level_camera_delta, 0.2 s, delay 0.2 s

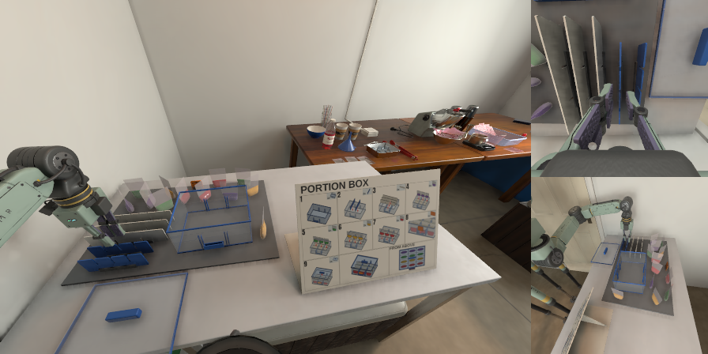R -440 436 302, 0 100 0, 14 0 -99, 21. Base. Camera 542, 0 60 80, 100 0 0

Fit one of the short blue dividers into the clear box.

R501505500500500501500 B500500500
